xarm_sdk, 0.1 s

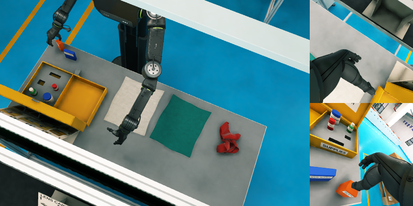R 245 -404 135, 1 0 -100, 89 -46 1, 50, tips 13 8 105, 20 70 106, 6 70 105, -8 34 56, -18 33 50. L 694 233 245, 4 -78 -63, -42 -59 69, 81, tips 13 10 103, 18 -89 104, 3 -90 105, -11 -90 102, -24 -88 86. Base. Camera 1056 537 1894, -36 -9 -93, -39 92 6
right.set_servo_cartesian([244.8, -404.3, 135.3, 179.7, -0.4, 62.4])
right.set_gripper_position(523)
right.move_thumb(12.5, 8.1, 104.8)
right.move_index(20.4, 70.5, 105.7)
right.move_middle(5.5, 70.2, 105.3)
right.move_ring(-8.2, 33.9, 55.8)
right.move_little(-17.6, 32.8, 50.3)
left.set_servo_cartesian([693.8, 232.7, 245.5, 132.3, -20.4, -14.7])
left.set_gripper_position(850)
left.move_thumb(12.7, 10.4, 103.3)
left.move_index(17.7, -89.0, 104.3)
left.move_middle(3.3, -89.5, 105.2)
left.move_ring(-10.5, -90.1, 102.1)
left.move_little(-23.6, -87.9, 85.7)
base.move(0.0, 0.0, 0.0)

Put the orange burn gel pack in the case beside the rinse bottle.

right.set_servo_cartesian([217.3, -408.2, 99.7, 179.7, 0.0, 62.1])
right.set_gripper_position(526)
right.move_thumb(12.5, 8.2, 104.8)
right.move_index(20.4, 70.6, 105.7)
right.move_middle(5.5, 70.3, 105.4)
right.move_little(-17.3, 32.8, 50.5)
left.set_servo_cartesian([694.0, 232.7, 245.4, 132.3, -20.3, -14.7])
base.move(-0.1, 0.0, 0.0)
